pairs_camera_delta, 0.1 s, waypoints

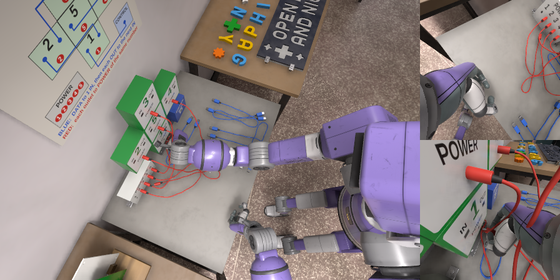R -174 14 1104, -47 29 83, 35 -80 48, 0, tips 18 37 106, 18 60 108, 7 44 63, -10 43 56. L 109 260 974, 8 -55 83, 52 -68 -51, 12, tips 17 -28 107, 17 -66 108, 6 -44 74, -10 -40 66. Base. Camera 1094, -1 -36 -93

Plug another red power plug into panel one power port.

R: position x=-9 y=-3 z=+2 grip=-1 thumb thumb_x=+0 thumb_y=+3 thumb_z=-1 index index_x=+0 index_y=-4 index_z=-2 middle middle_x=+0 middle_y=+0 middle_z=+0 ring ring_x=+0 ring_y=+0 ring_z=+0 | L: position x=+0 y=+0 z=+0 rotation rx=+0.0 ry=-0.3 rz=-0.8 grip=+1 thumb thumb_x=+0 thumb_y=+1 thumb_z=+0 index index_x=+0 index_y=+0 index_z=+0 middle middle_x=+0 middle_y=+0 middle_z=+0 ring ring_x=+0 ring_y=+0 ring_z=-1 | base forward=+0 left=+0 turn_left=+0.0
